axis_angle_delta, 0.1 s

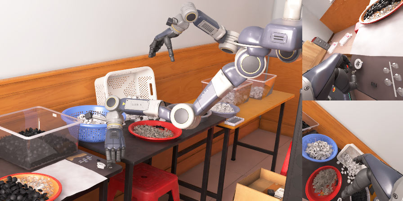R 577 25 364, 0 0 -100, 100 0 0, 96, tips 15 -12 123, 21 106 124, 4 106 125, -13 107 122, -28 104 102. L 491 448 7, -2 1 -100, 66 -75 -2, 12, tips 17 -28 106, 18 -66 108, 6 -44 74, -10 -40 67, -21 -39 60. Camera -501 1616 717, 55 -79 -28, -81 -59 7

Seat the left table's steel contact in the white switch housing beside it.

right rotation: 0.48 -0.86 0.18 0.1
left position: -0.3 0.0 -0.4; gripper: 1.2; thumb: 0.0 0.0 0.1; index: 0.0 0.0 0.0; middle: -0.1 0.0 0.0; ring: 0.0 0.0 0.0; little: 0.1 0.0 0.0
